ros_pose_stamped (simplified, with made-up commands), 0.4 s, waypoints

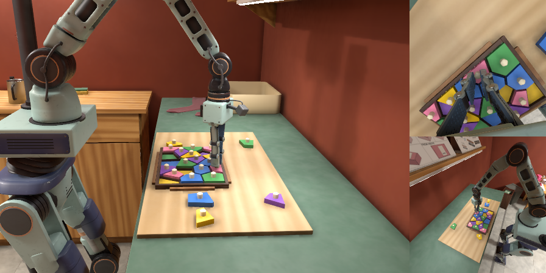R 488 -10 63, 0 0 -100, -44 -90 0, 14. Base. Camera 386 -1007 477, 6 94 -32, 100 -6 2
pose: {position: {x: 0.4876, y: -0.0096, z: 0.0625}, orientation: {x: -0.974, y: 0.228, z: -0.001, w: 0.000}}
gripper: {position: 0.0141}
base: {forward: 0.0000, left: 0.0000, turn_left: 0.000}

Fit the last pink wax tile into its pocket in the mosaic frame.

pose: {position: {x: 0.4878, y: -0.0088, z: 0.0589}, orientation: {x: -0.974, y: 0.228, z: -0.001, w: 0.001}}
gripper: {position: 0.0294}
